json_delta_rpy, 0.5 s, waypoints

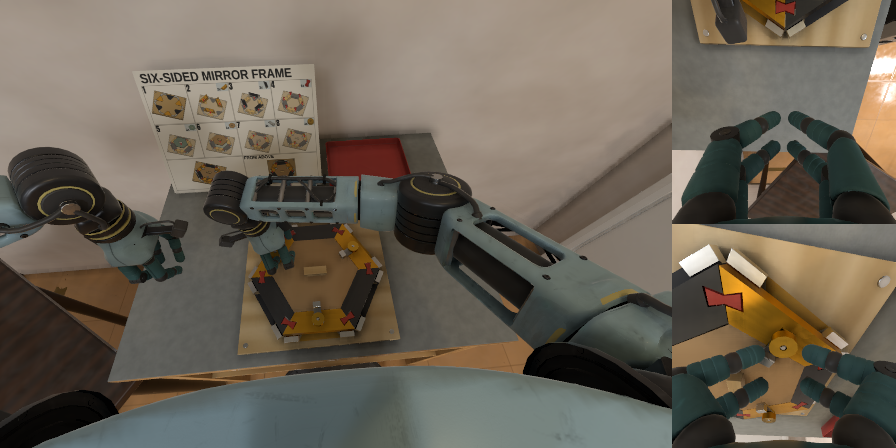R 398 89 42, 4 -24 -97, 99 15 0, 31, tips 18 -24 109, 19 23 109, -19 23 109, -19 -23 109. L 340 290 140, 0 0 -100, -100 -1 0, 7, tips 19 12 131, 19 -11 131, -19 -12 131, -19 11 131. Base. Head -5 58. Camera 122 -3 588, 53 -5 -85, -9 -100 0

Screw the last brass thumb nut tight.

{"right": {"position": {"x": 4.8, "y": 1.0, "z": 0.2}, "rotation": {"roll": -0.9, "pitch": 0.1, "yaw": 11.2}, "grip": 0.29, "thumb": {"thumb_x": 0.0, "thumb_y": -0.7, "thumb_z": -0.1}, "index": {"index_x": 0.0, "index_y": 1.1, "index_z": -0.2}, "middle": {"middle_x": 0.0, "middle_y": 1.3, "middle_z": 0.2}, "ring": {"ring_x": 0.0, "ring_y": -1.3, "ring_z": 0.2}}, "left": {"position": {"x": 0.0, "y": 0.0, "z": -0.1}, "grip": 0.07, "index": {"index_x": 0.0, "index_y": -0.4, "index_z": 0.1}, "middle": {"middle_x": 0.0, "middle_y": -0.4, "middle_z": 0.1}, "ring": {"ring_x": 0.0, "ring_y": 0.4, "ring_z": 0.1}}, "base": {"forward": 0.0, "left": 0.1, "turn_left": 0.0}}
